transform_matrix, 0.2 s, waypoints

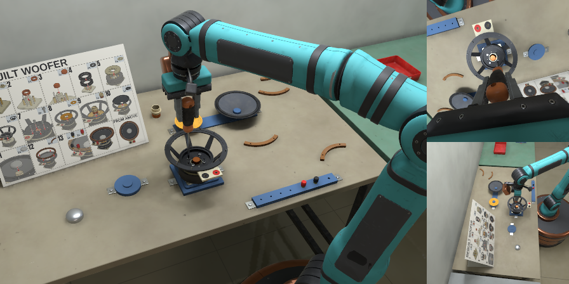R 417 287 214, 0 -1 -100, -14 99 -1, 33. Camera -450 467 901, 72 -21 -66, -25 -97 3
matrix: -0.990 -0.144 -0.002 0.417 -0.144 0.990 -0.011 0.287 0.003 -0.010 -1.000 0.214; gripper: 0.033

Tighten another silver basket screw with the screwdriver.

matrix: -0.986 -0.164 -0.002 0.417 -0.164 0.986 -0.010 0.287 0.003 -0.009 -1.000 0.214; gripper: 0.023
